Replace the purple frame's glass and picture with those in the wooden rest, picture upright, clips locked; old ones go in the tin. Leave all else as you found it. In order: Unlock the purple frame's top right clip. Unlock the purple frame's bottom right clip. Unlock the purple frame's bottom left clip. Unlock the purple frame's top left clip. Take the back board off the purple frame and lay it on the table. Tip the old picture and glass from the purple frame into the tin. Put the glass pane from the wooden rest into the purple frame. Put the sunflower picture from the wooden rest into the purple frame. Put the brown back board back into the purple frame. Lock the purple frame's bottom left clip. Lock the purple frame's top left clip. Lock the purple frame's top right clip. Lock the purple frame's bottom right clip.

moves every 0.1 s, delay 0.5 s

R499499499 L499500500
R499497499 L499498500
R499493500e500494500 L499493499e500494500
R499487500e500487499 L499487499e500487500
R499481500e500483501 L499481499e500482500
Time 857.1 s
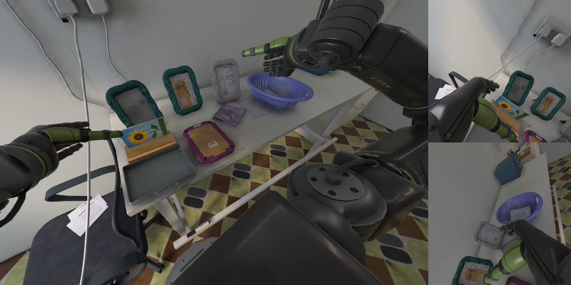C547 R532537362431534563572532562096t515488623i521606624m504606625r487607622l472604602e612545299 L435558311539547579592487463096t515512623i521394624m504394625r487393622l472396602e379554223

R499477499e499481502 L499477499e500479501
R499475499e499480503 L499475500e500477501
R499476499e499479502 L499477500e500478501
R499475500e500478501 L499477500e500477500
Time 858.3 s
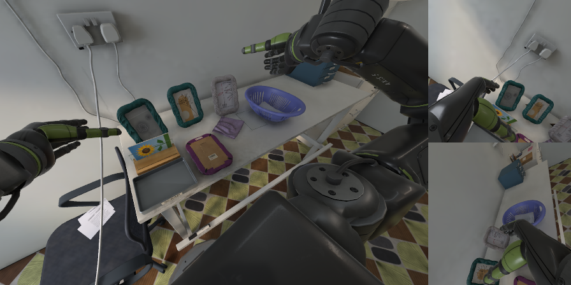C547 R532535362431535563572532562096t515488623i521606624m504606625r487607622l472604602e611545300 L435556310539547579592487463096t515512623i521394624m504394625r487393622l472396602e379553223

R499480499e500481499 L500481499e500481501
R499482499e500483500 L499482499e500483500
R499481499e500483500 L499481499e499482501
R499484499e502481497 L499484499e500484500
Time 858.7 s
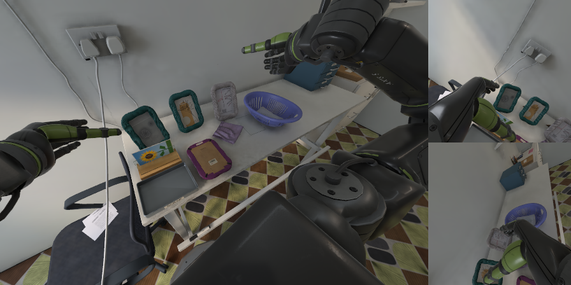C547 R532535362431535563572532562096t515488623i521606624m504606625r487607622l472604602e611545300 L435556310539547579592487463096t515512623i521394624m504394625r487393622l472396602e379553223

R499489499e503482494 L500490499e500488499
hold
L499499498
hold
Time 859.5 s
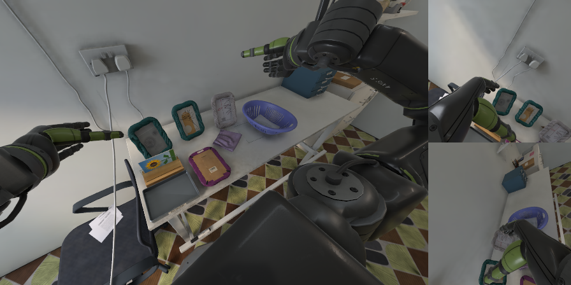C547 R531537362431535563572532562096t515488623i521606624m504606625r487607622l472604602e612544298 L435558310539547579592487463096t515512623i521394624m504394625r487393622l472396602e379554223

B485486492
B475476485
B466468480
B459462477
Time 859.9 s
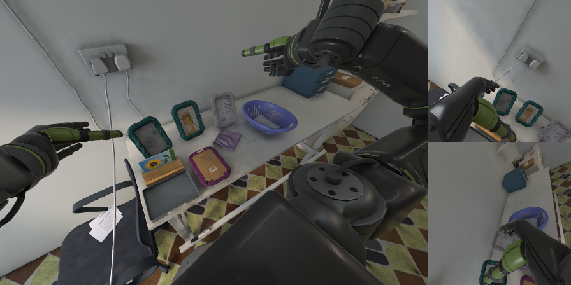C547 R532537362431535563572532562096t515488623i521606624m504606625r487607622l472604602e612544299 L435558310539547579592487463096t515512623i521394624m504394625r487393622l472396602e379554223

L505498500 B456459476
B455458475
B457461476
B461465478
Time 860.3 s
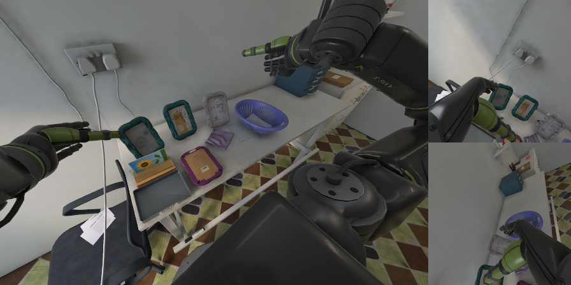C547 R533536361431535563572531562096t515488623i521606624m504606625r487607622l472604602e615544297 L436558310539547579592486463096t515512623i521394624m504394625r487393622l472396602e381553223

B468471481
B478479486
B487488492
hold
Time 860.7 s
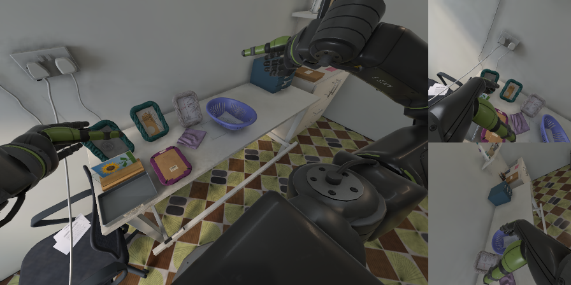C547 R531537362430534563572532562096t515488623i521606624m504606625r487607622l472604602e611544298 L435557310539547579592487463096t515512623i521394624m504394625r487393622l472396602e378553223

hold
hold
hold
hold
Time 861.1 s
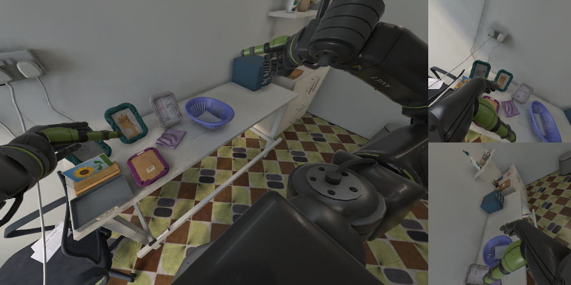C547 R531537362430534563572532562096t515488623i521606624m504606625r487607622l472604602e609545300 L434557310539547579592487463096t515512623i521394624m504394625r487393622l472396602e376554223

hold
hold
hold
hold
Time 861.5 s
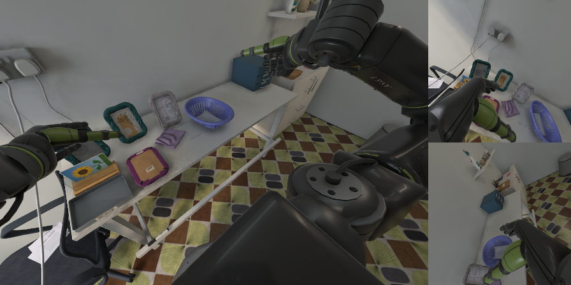C547 R531537362431535563572532562096t515488623i521606624m504606625r487607622l472604602e613544299 L435558310539547579592486463096t515512623i521394624m504394625r487393622l472396602e380554223

hold
Rt504502501i500502499
Rt531521502i501510496m500507499r500502499
Rt555551491i503526485m500518496r499512496l498504498
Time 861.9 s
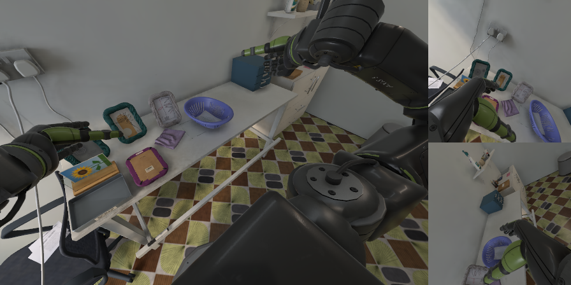C547 R532537362430534563572532562096t515488623i521606624m504606625r487607622l472604602e612544299 L435558310539547579592487463096t515512623i521394624m504394625r487393622l472396602e379553223

Rt555578471i505533477m500532489r497520491l494509493
Rt520588454i505528477m500537480r496532480l490515487
Rt490568460i503517483m501524485r496524482l490515485
Rt480538477i501508491m501511491r498514488
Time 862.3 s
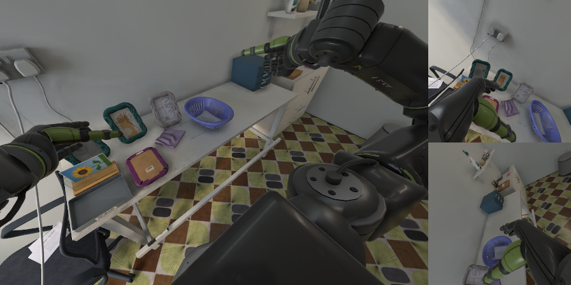C547 R532537362431535563572532562096t524492625i521607624m504608625r487607621l472604602e612544299 L435558310539547579592487463096t515512623i521394624m504394625r487393622l472396602e379553223

Rt489512493i500502498m500504496r499501499l497503496
Rt493497504i494482515m499484511r500491508l499502498
Rt492482511i491448527m499434518r502455520l502483511
Rt483468512i491421523m501401489r505414501l509444511
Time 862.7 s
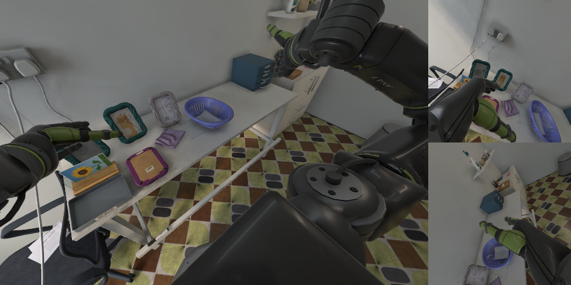C547 R532537362431534563572532562041t573588584i526639602m504648608r484639604l463616593e612544299 L435558310539547579592487463096t515512623i521394624m504394625r487393622l472396602e379553223

Rt473458503i497430509m502417461r507413464l515423484
Rt471461496i500460499m503460453r505447447l513441459
Rt478473493i501485497l510476460
Rt490489496l504497483
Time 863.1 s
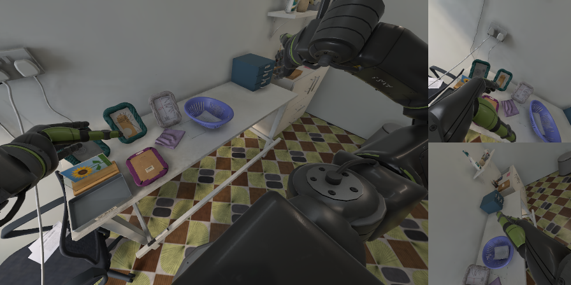C547 R532537362431534563572532562014t557595582i521621617m504627620r483627612l461616593e612544299 L435558310539547579592487463096t515512623i521394624m504394625r487393622l472396602e379553223

Rt496497497m500500497r500500496l501500495
Rt498498498i500496499l500501497 Lt504498501i500498499
Rm500500499 Lt530479502i501490496m500493499r500498499
Ri500496499 Lt555449491i503474485m500482496r499488496l498497498
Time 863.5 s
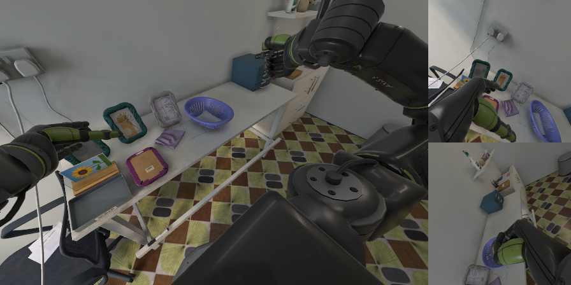C547 R532537362431535563572532562000t526549584i517554626m506544577r490540570l477538566e612544299 L435558310539547579592487463096t515512623i521394624m504394625r487393622l472396602e379553223

Ri500499500 Lt555422471i505467477m500468489r497480491l494491493
Lt521412454i505472477m500463480r496468480l490485487
Lt489432460i503483483m501476485r496476482l490483483
Li501492491m501489491l493489488
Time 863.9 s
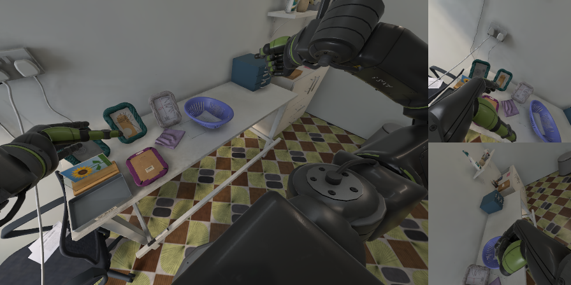C547 R532537362431534563572532562000t522545580i517549625m506544575r490540566l478539560e612544299 L435558310539547579592487463096t524508625i521393624m504392625r487393621l472396602e379553223

Lt489488493i500498498m500496496r499499499l497497496
Lt495502503i494518515m499516511r500508508l499498498
Lt493517511i491552527m499566518r502540520l502517511
Lt483531512i491579523m501599489r505584504l509556511
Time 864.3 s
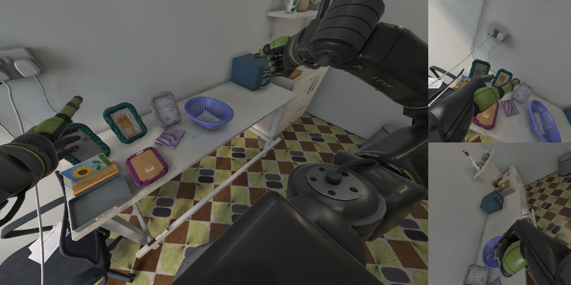C547 R532537362431534563572532562000t521544580i517548625m506544574r490540566l478539560e612544299 L435558310539547579592487463041t573413584i526361602m504352608r484361604l463384593e379553223

Lt472542503i497570509m502583461r507590462l515577485
Lt470539494i500541498m503540453r505556448l513559459
Lt479526494i501515497r503517463l510524460
Li500504499l504503483
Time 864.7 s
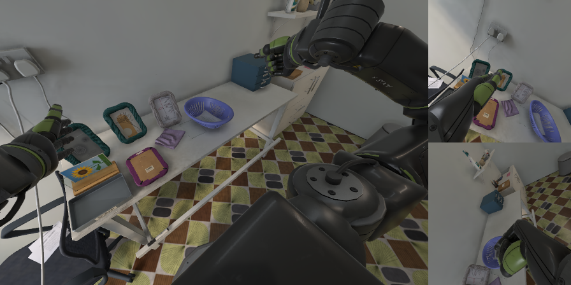C547 R532537362431534563572532562000t521544580i517548625m506544574r490540566l478539560e612544299 L435558310539547579592487463014t558405582i521379617m504373620r483371612l461384593e379553223

Lt496505498i500505499m500500497r500500495l501500495
Lt498503498l500500497
R497501499499499501500 Lm500500499
R492504498496497502500 Lt499501499
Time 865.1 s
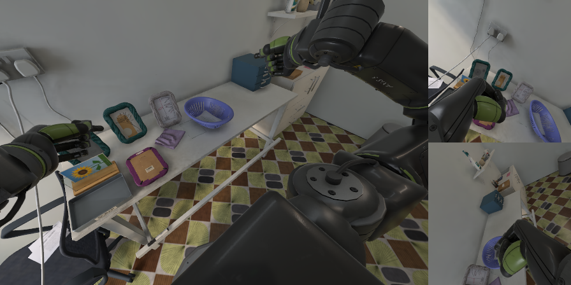C547 R532537362431534563572532562000t521544580i517548625m506544574r490540566l478539560e612544299 L435558310539547579592487463000t526450583i517447626m506456577r490459571l477462566e379553223

R485508497494495504500
R479511496491493506500e497501508
R474514494488491508500e495501510
R469517491485489510500e494501511
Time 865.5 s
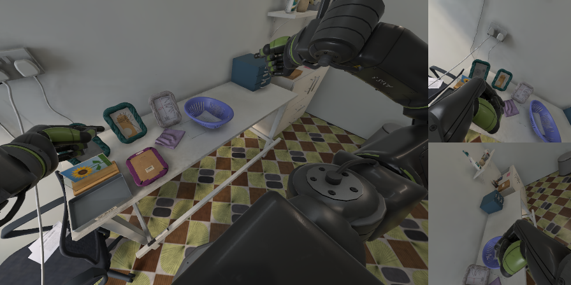C547 R531537362430535563571533562000t521544580i517548625m506544574r490540566l478539560e612545299 L435558310539547579592487463000t522456581i517452625m506456575r490459567l478462560e379553223

R464519488482488512500e493503514
R461519483479487513500e491507518
R458517479475486515500e488507520
R457514476472486517500
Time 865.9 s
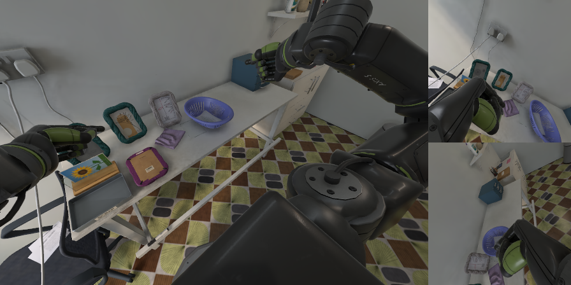C547 R523542360421536550562547563000t521544580i517548625m506544574r490540566l478539560e610545303 L435558310539547579592487463000t521456580i517452625m506456574r490459566l478462560e379553223

R456510472469487519500
R457505469465488520500
R458499469462489521500
R460491472459491522500
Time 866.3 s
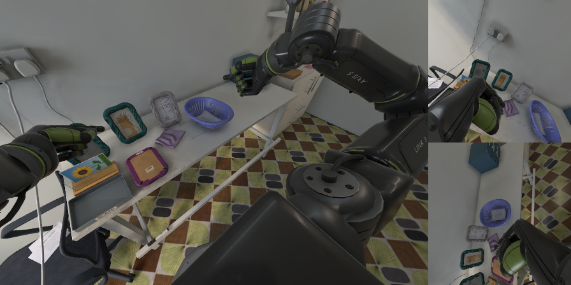C547 R505551352408530523538576553000t521544580i517548625m506544574r490540566l478539560e606548310 L435558310539547579592487463000t521456580i517452625m506456574r490459566l478462560e379553223

R463484477456493523500
R466479485453495523500e481523517
R470477495450497521500
R473478505448499519500
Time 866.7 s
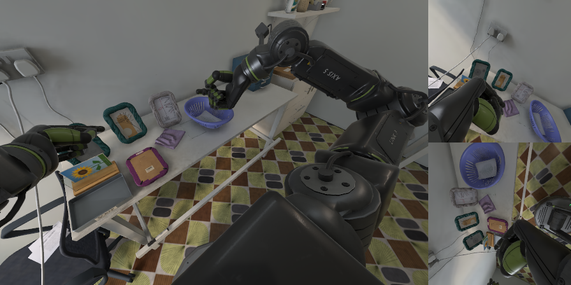C547 R486553339400506497505599510000t521544580i517548625m506544574r490540566l478539560e599553320 L435558310539547579592487463000t521456580i517452625m506456574r490459566l478462560e379553223

R476481516447501517500
R477485530446504516500e477530510
R477489548447509517500e474531509
R477499561449514516500e471534507
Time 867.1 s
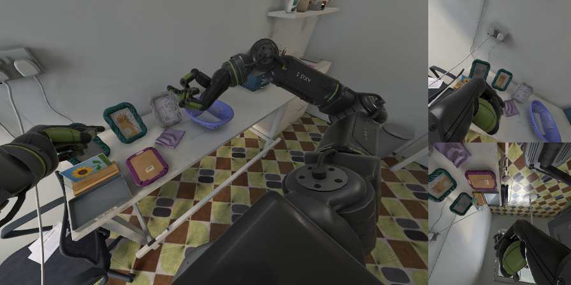C547 R472543332405470499476579443000t521544580i517548625m506544574r490540566l478539560e591563328 L435558310539547579592487463000t521456580i517452625m506456574r490459566l478462560e379553223

R478517567449517511500
R479536563449516506500
R480552554450514502500
R480564541452511499500
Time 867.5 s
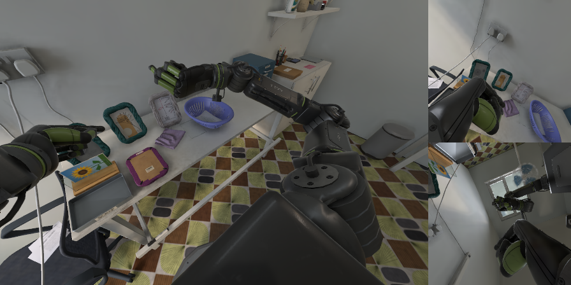C547 R462536347415460534459508409000t521544580i517548625m506544574r490540566l478539560e581575332 L435558310539547579592487463000t521456580i517452625m506456574r490459566l478462560e379553223

R479572527454509496500e473530493
R479575513456506493500e473529491
R480575500460503491500e475526490
R482570490464501491500e478522490
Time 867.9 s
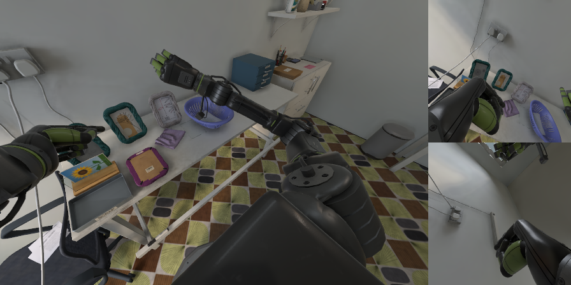C547 R453551376430495571444442441000t521544580i517548625m506544574r490540566l478539560e568590333 L435558310539547579592487463000t521456580i517452625m506456574r490459566l478462560e379553223

R484563482467500491500e480519490
R486553478471499492500e482516490
R488544475476498493500e485513491
R491535477481497494500e488510493
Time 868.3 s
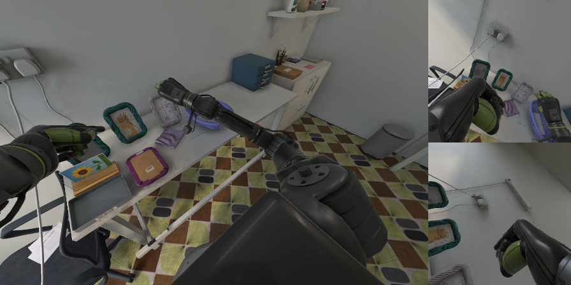C547 R444584383439547563434425492000t521544580i517548625m506544574r490540566l478539560e557602330 L435558310539547579592487463000t521456580i517452625m506456574r490459566l478462560e379553223

R493526480485497495500e490508495
R496517485489498497500e493505496
R498508490494499498500
R499502496
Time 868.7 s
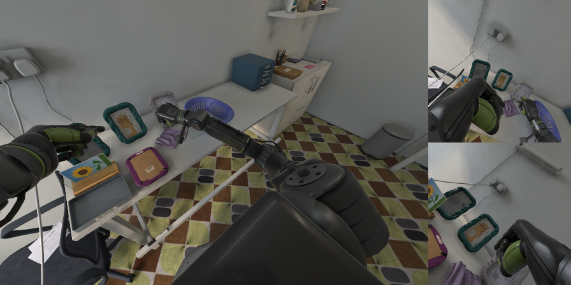C547 R438610374445576535425437522000t521544580i517548625m506544574r490540566l478539560e550609325 L435558310539547579592487463000t521456580i517452625m506456574r490459566l478462560e379553223

hold
hold
hold
hold
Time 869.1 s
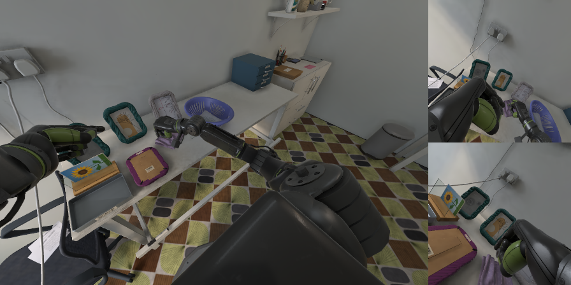C547 R436619367449584519421445529000t521544580i517548625m506544574r490540566l478539560e547612323 L435558310539547579592487463000t521456580i517452625m506456574r490459566l478462560e379553223

R501498499
R501497498
hold
R501498499
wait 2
L501499499
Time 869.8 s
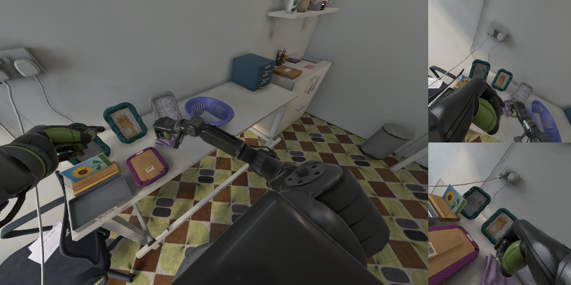C547 R436619367449584519421446529000t521544580i517548625m506544574r490540566l478539560e547612323 L435558310539547579592487463000t521456580i517452625m506456574r490459566l478462560e379553223

L502500499499501499500
L505503499498502497500
L508506500497503495500
L512508500496504492500
L516510499495506489500
L520512498493507486500e500507501
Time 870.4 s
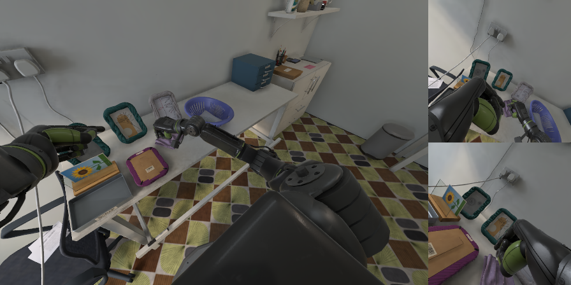C547 R436619367449584519421446529000t521544580i517548625m506544574r490540566l478539560e547612323 L435558310539547579592486463000t521456580i517452625m506456574r490459566l478462560e379553223

L523512497492508484500e500507501
L526511496491509481500e501508501
L530509495490510478500e501511502
L532505494490510475500e501514502
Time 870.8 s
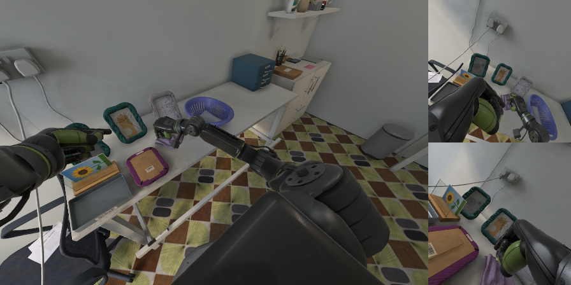C547 R436619367449584519421446529000t521544580i517548625m506544574r490540566l478539560e547612323 L440561310548547574588476459000t521456580i517452625m506456574r490459566l478462560e380556224

L533502493489509471500e502515502
L533493492489509468500e502514501
L532487492489508466500e502517501
L529481493488507463500e503519502
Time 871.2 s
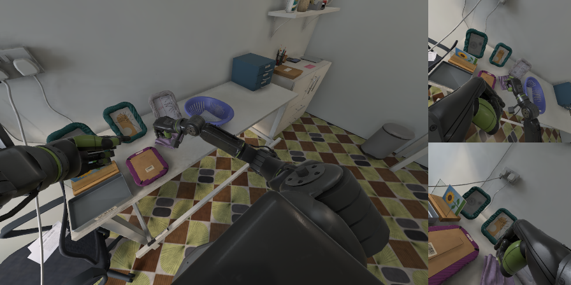C547 R436619367449584519421446529000t521544580i517548625m506544574r490540566l478539560e547612323 L451566309568540561572449454000t521456580i517452625m506456574r490459566l478462560e380560225

L523473495487506460500e503518501
L515467498487504458500e504520500
L507461503486502456500e505520501
L497459508485500454500e506523500
